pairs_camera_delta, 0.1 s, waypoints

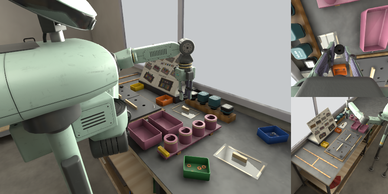R 201 -7 891, 8 90 42, -91 24 -34, 28. Base. Camera 514, -7 -91 -42

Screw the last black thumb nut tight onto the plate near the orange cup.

position x=-41 y=-3 z=+25 rotation rx=-1.3 ry=-14.3 rz=-6.2 grip=-6 | base forward=+0 left=+0 turn_left=+0.0
